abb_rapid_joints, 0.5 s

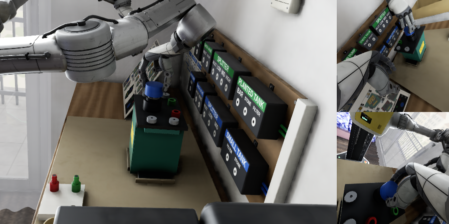R joints 97 33 -65 66 134 -94 -83, 648 1 283, 6 9 -99, -78 63 1, 48, tips 13 18 134, 26 82 135, 7 82 135, -11 47 60. L joints 106 88 -87 124 102 -58 25, 571 271 315, -7 5 -100, -82 57 9, 44, tips 14 -21 134, 26 -81 136, 6 -80 135, -11 -44 71. Torso joints 656. Base. Camera 516 -941 623, 18 90 -40, 98 -13 14
T_ROB_R: MoveAbsJ [97.1,33.4,-65.4,65.7,133.7,-94.0,-83.2], vmax, fine, tool0;
T_ROB_R: g_MoveTo 47.9;
T_ROB_R: Set_thumb [13.2,17.8,134.0];
T_ROB_R: Set_index [25.9,82.0,135.4];
T_ROB_R: Set_middle [6.8,81.8,135.1];
T_ROB_R: Set_ring [-10.9,47.1,60.1];
T_ROB_L: MoveAbsJ [105.9,88.5,-87.1,124.3,101.7,-57.9,24.6], vmax, fine, tool0;
T_ROB_L: g_MoveTo 43.8;
T_ROB_L: Set_thumb [13.7,-20.7,134.0];
T_ROB_L: Set_index [26.1,-80.9,135.7];
T_ROB_L: Set_middle [6.4,-80.4,135.2];
T_ROB_L: Set_ring [-10.7,-43.6,71.1];
Set_torso [656.0];
Set_base [0.0,0.0,0.0];

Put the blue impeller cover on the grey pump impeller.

T_ROB_R: MoveAbsJ [95.9,33.2,-65.5,66.2,132.9,-93.0,-83.2], vmax, fine, tool0;
T_ROB_R: g_MoveTo 32.9;
T_ROB_R: Set_thumb [13.2,35.8,131.0];
T_ROB_R: Set_index [24.8,72.9,134.2];
T_ROB_R: Set_middle [6.5,72.8,132.4];
T_ROB_R: Set_ring [-10.9,47.2,60.2];
T_ROB_L: MoveAbsJ [105.9,88.5,-87.1,124.2,101.7,-57.9,24.5], vmax, fine, tool0;
T_ROB_L: g_MoveTo 44.0;
T_ROB_L: Set_thumb [13.5,-20.5,134.0];
T_ROB_L: Set_ring [-10.7,-43.6,71.2];
Set_base [-0.1,0.0,0.0];
